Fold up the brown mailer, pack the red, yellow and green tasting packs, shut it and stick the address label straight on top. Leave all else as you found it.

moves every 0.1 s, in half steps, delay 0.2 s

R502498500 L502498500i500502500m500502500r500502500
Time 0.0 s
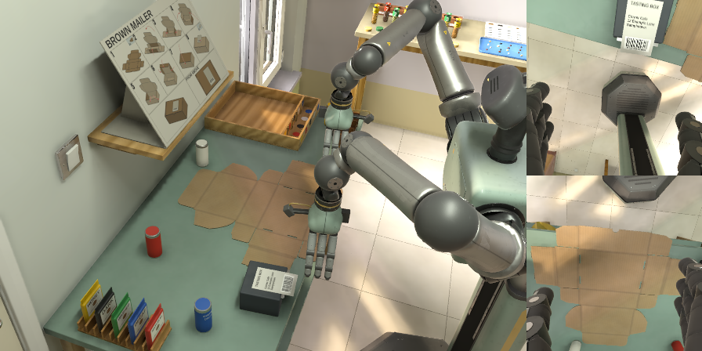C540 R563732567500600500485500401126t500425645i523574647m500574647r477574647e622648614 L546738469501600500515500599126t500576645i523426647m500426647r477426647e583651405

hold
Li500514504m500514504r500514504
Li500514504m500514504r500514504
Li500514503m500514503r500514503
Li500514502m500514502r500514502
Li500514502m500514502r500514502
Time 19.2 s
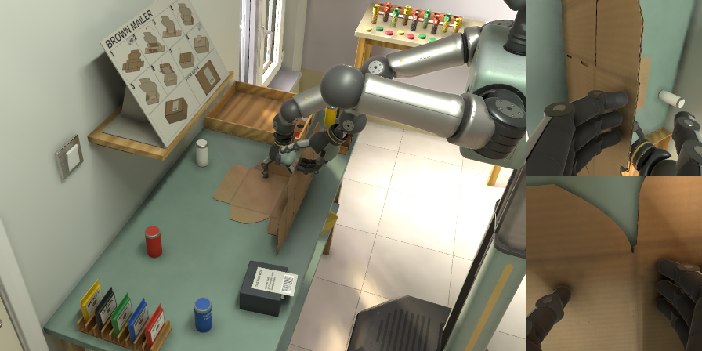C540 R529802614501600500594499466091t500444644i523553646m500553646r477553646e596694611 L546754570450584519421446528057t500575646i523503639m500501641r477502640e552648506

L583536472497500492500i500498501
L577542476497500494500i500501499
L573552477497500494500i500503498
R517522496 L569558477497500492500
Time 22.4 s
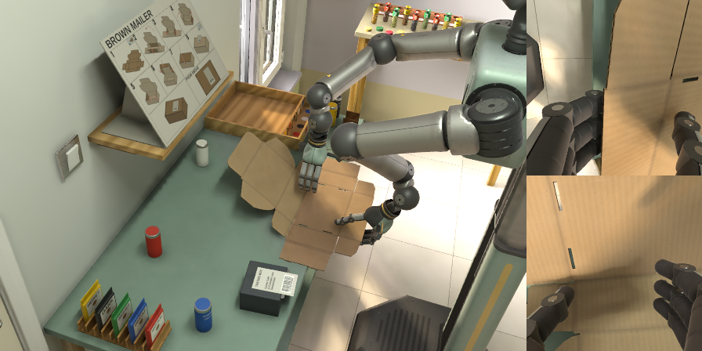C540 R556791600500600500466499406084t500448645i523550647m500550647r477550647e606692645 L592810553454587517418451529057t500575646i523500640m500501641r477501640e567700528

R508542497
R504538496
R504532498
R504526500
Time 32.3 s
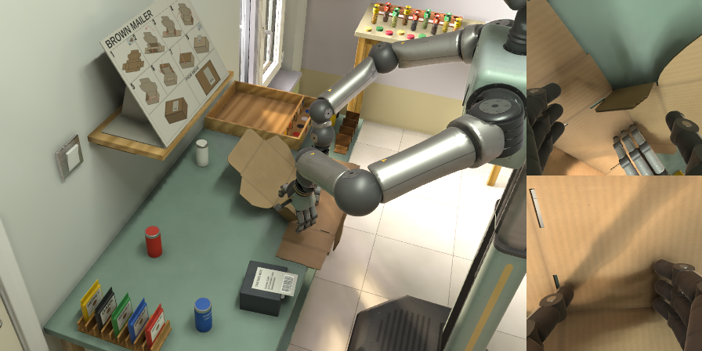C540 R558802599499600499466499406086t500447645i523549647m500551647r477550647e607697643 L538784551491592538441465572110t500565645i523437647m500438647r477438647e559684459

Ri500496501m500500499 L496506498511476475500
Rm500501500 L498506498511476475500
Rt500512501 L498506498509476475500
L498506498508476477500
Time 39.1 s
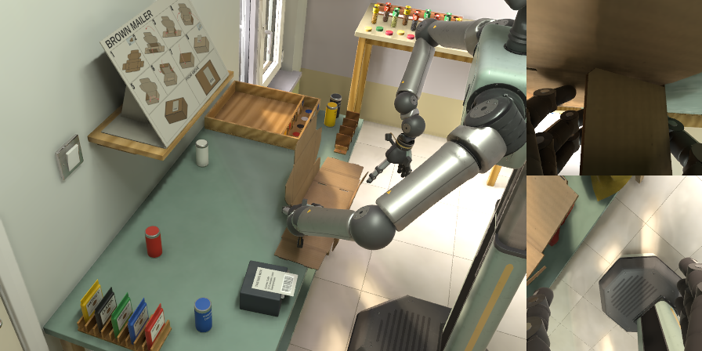C540 R625802620483598506590513541126t500425645i523574647m500574646r477574647e653692682 L549799567515556581402500518056t500547645i523453645m500474646r477474646e571709459

R435484508498506496500
R427494505497502492500
R427498489495500487500t500499500
R431500469494500483500
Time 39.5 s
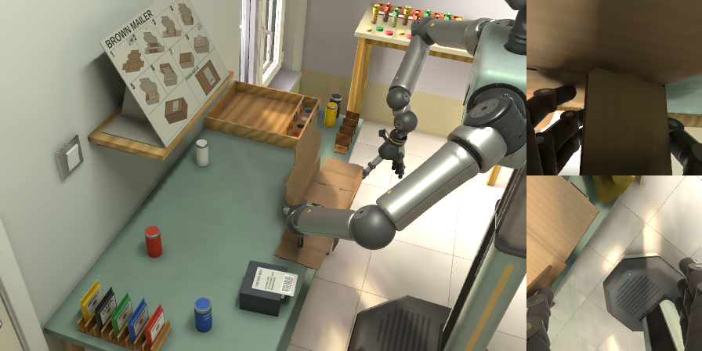C540 R617798622485599506592512538126t500425645i523574647m500574646r477574647e648690681 L549799567515556581402500518056t500548645i523453645m500474646r477474646e571709460

R445498450494500481500
R464498436494500483500t500498499
R487502426
R507506430t500498499e456520455
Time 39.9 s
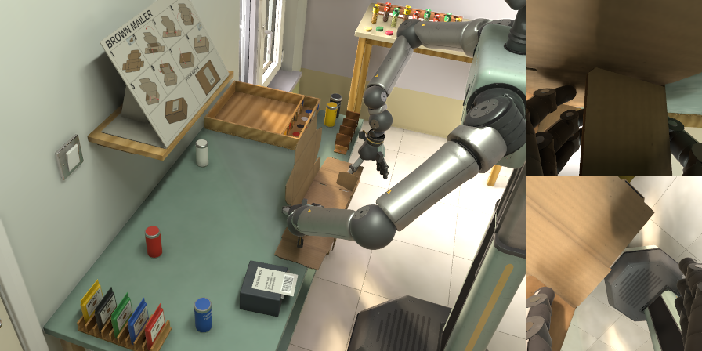C540 R603798616496600501593503537126t500425645i523574647m500574646r477574647e633690674 L549799567515556581402500518056t500548645i523453645m500474646r477474646e571709459

R510506457e473510473
R503500494
R496496538t500499500
R494494576502500502500t500499500
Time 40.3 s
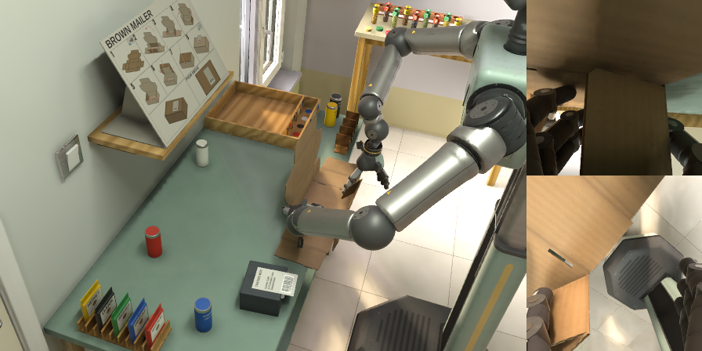C540 R602799603500600500593500537126t500424645i523574647m500574646r477574647e624694665 L549799567515556581402500518056t500548645i523453645m500474646r477474646e571709459

R509494587503500508500
R520494584505504513500t500501500
R498490580501510506500
R464484581498516496500t500501500
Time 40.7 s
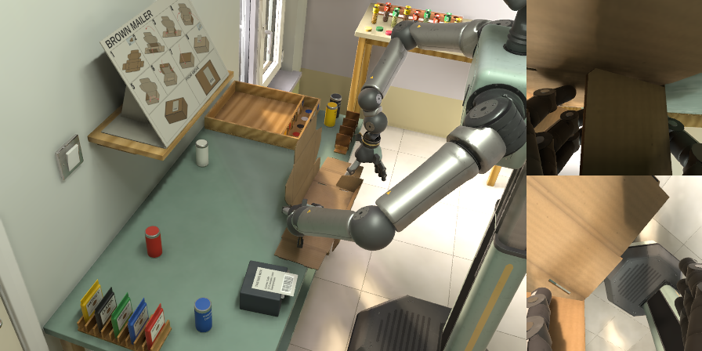C540 R602798616497600501593502537126t500423644i523574647m500574646r477574647e632690673 L549799567515556581402500518056t500548645i523453645m500474646r477474646e571709459

R444482579497518492500
R438482574497518492500
R429488561499512494500
R418494540498504498500e456488479
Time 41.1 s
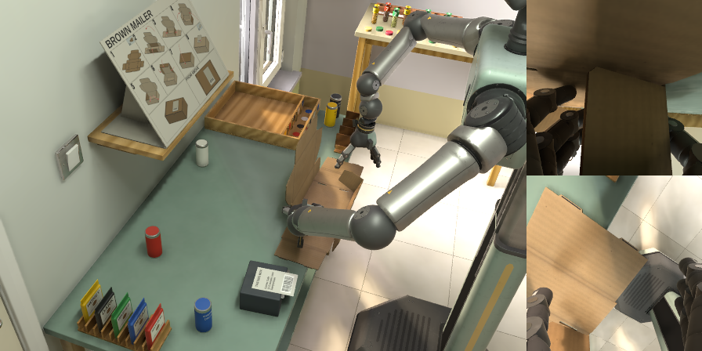C540 R597795634497600501596503527126t500424645i523574647m500574646r477574647e641684680 L549799567515556581402500518056t500548645i523453645m500474646r477474646e571709459

R423498504500484498500
R438498474502466500500
R492498461500474502500
R540498464500490504500
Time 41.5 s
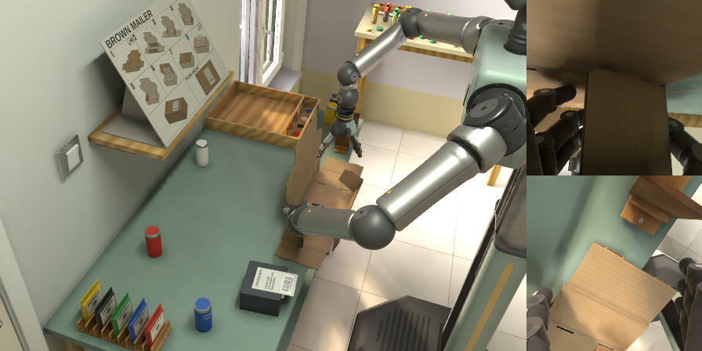C540 R581793643500600499596500526126t500424645i523574647m500574646r477574647e633681677 L549799567515556581402500518056t500548645i523453645m500474646r477474646e571709459

R558498460497498506500
R547500449497500506500
R529502437497500506500
R507502428497500506500t500501501
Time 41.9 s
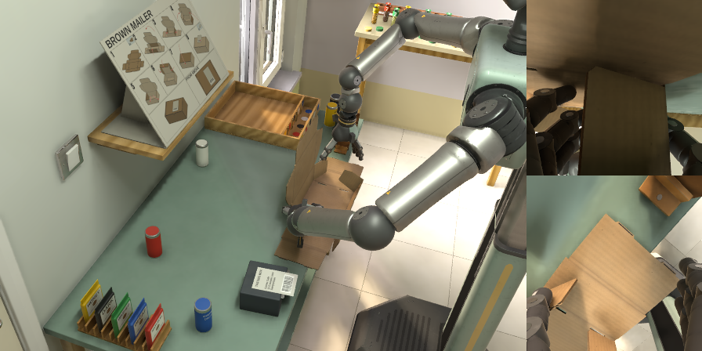C540 R585793634498600499593502538126t500424644i523574647m500574646r477574647e634682677 L549799567515556581402500518056t500547645i523453645m500474646r477474646e571709459

R487502430
R470500437
R453500451
R443502466
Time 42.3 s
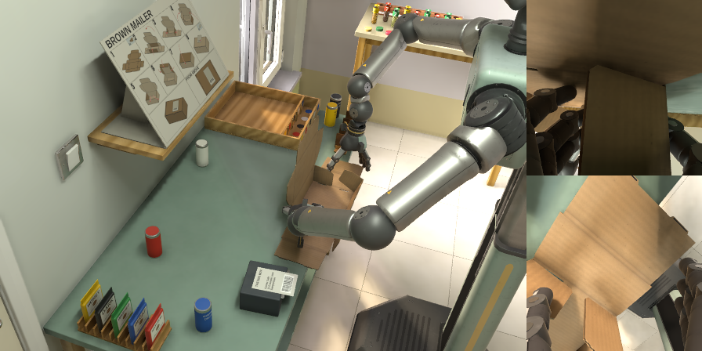C540 R587793620494600497593506537126t500424645i523574647m500574646r477574647e630686674 L549799567515556581402500518056t500547645i523453645m500474646r477474646e571709459

R462502482
R492500497
R534498524t500498499
R564498547500500502500
